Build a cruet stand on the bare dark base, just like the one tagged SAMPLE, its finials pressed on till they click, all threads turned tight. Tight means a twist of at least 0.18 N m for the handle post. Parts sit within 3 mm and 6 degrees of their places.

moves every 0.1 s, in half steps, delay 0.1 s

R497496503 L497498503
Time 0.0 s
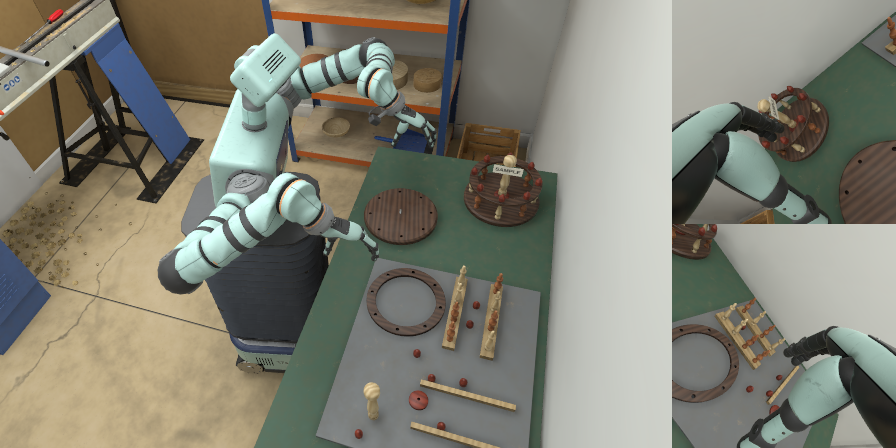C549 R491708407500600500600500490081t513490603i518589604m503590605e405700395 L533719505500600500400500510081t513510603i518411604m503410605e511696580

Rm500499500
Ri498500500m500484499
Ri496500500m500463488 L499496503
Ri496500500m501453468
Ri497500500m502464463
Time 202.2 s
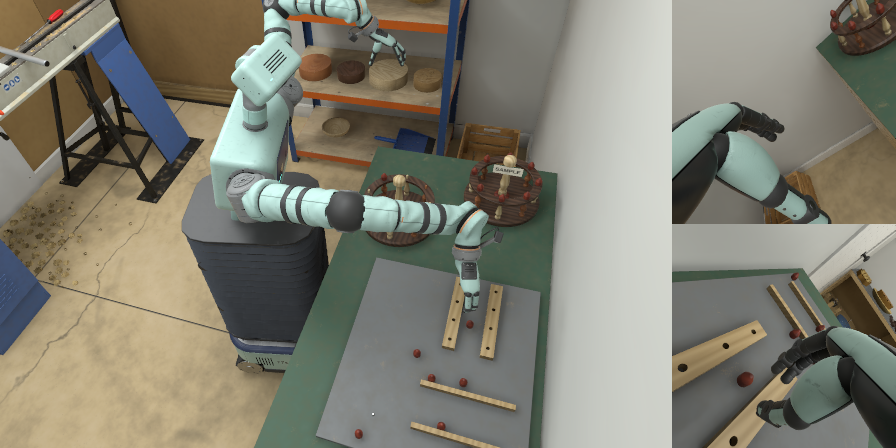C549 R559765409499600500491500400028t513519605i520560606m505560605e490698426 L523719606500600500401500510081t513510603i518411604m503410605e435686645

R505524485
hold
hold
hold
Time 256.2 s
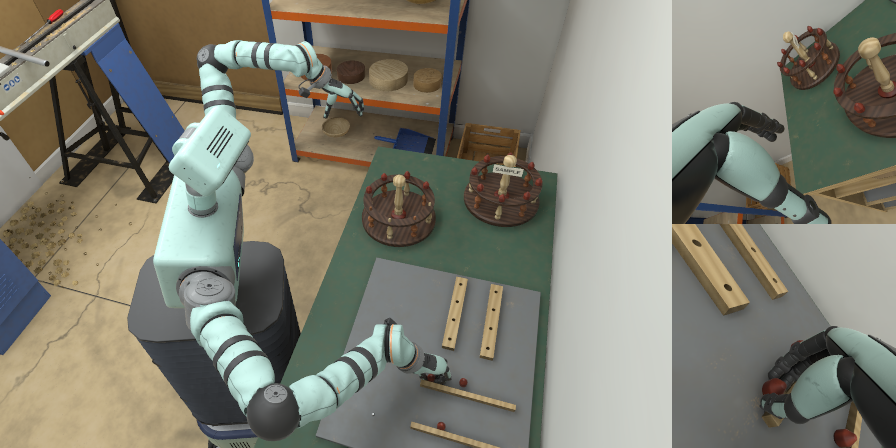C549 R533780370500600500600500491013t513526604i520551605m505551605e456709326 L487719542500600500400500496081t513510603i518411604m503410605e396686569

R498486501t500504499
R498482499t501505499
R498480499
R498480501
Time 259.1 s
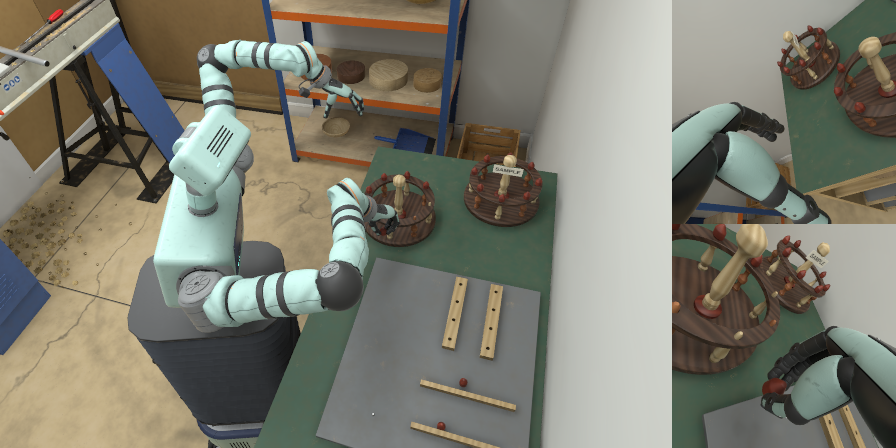C549 R510752462500600499594500535011t513527604i520550605m505550605e485694377 L487719542500600500400500496081t513510603i518411604m503410605e396686569

R474492598502488499500
R475498593502490499500
R480512573
R487522547
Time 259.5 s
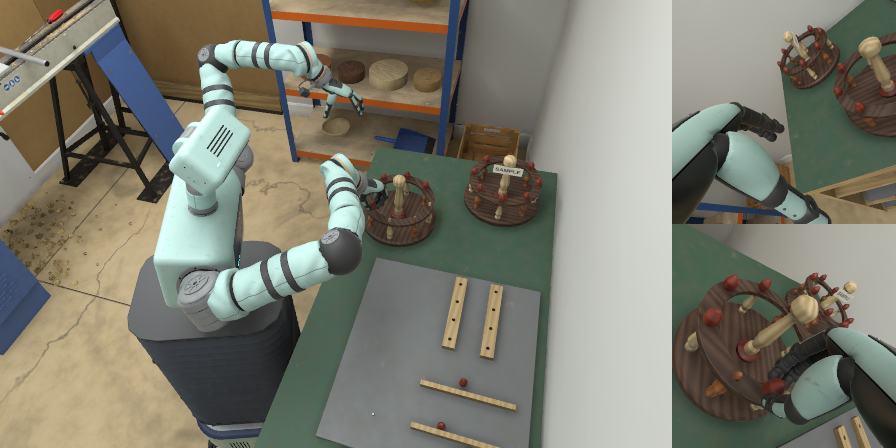C549 R504753485500600499590500543011t513527604i520550605m505550605e485695400 L487719542500600500400500496081t513510603i518411604m503410605e396686569

R493516520
Rt501506498i499497499
Rt501505499m500498500
hold
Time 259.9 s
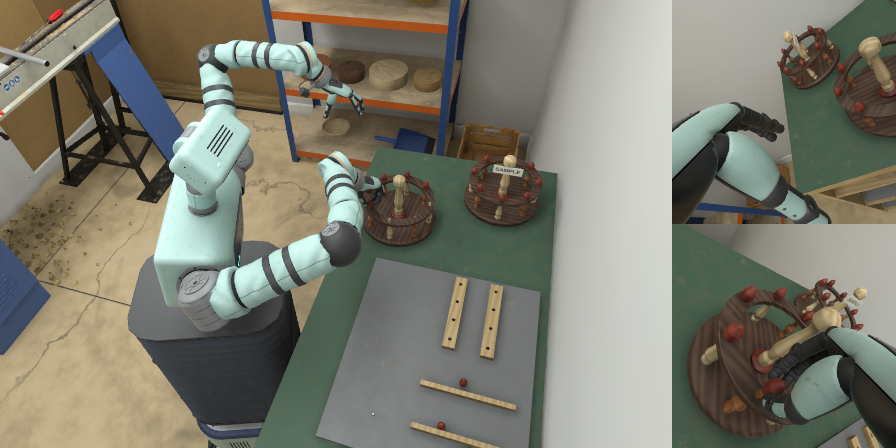C549 R503755488500600500590500543011t513527604i520550605m505550605e485697403 L487719542500600500400500496081t513510603i518411604m503410605e396686569

hold
hold
hold
hold
hold
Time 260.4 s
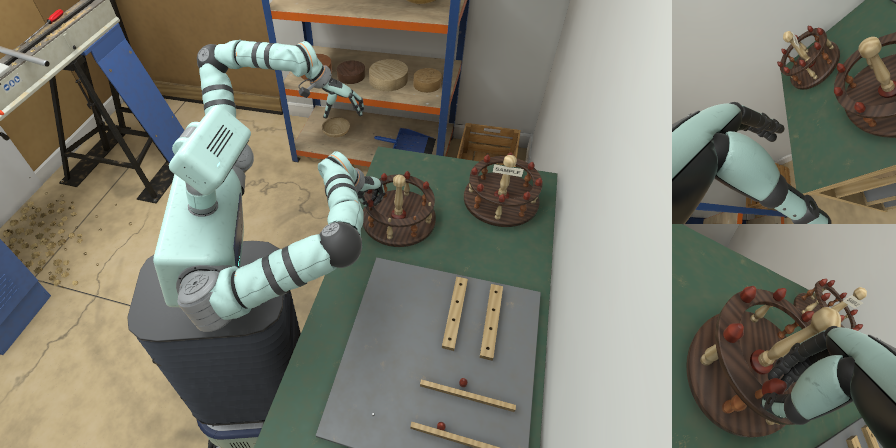C549 R503755488500600500590500543011t513526604i520550605m505550605e485697403 L487719542500600500400500496081t513510603i518411604m503410605e396686569

R499502496
R499506496
R498508499
R498508499
R498508499
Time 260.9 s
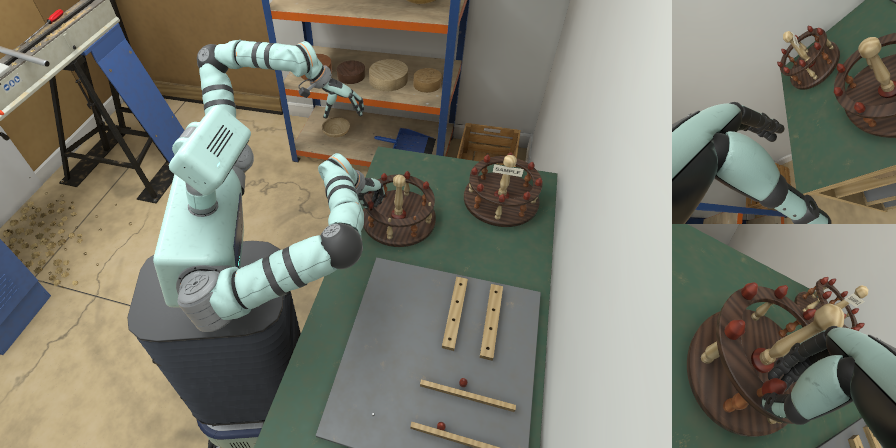C549 R504757488500600500590500543011t513526604i520550605m505550605e485698403 L487719542500600500400500496081t513510603i518411604m503410605e396686569

R498506499
R497506497
R497504497
hold
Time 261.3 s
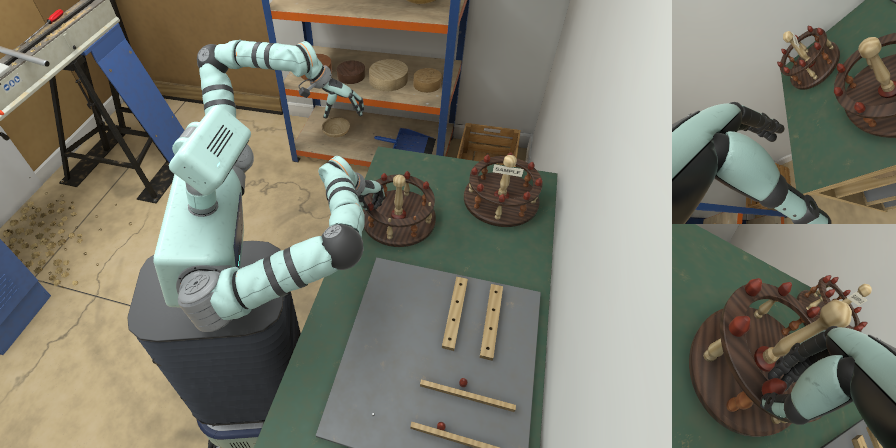C549 R503759488500600500590500543011t513526604i520550605m505550605e486699404 L487719542500600500400500496081t513510603i518411604m503410605e396686569

hold
Rt500503500i500499500
Rt500501500i500500501m500499500
R499496498t500499500i500501500m500501500
R498492499t500498500i500502500m500502500
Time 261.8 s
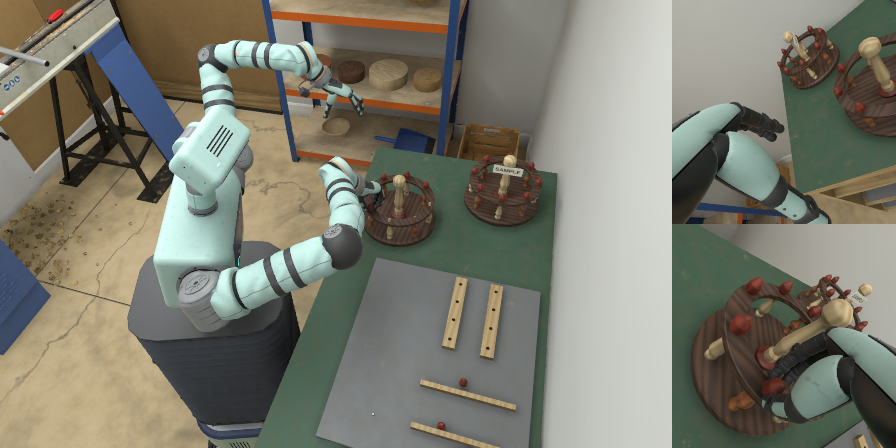C549 R503759488500600500590500543012t513526605i520551606m505550606e486699404 L487719542500600500400500496081t513510603i518411604m503410605e396686569

R498484499t500498500i500502499m500503500
R497476497t500497500i500503500m500504500
R491476490t500494500i500506500m500508500
R483478484t500496500i500506500
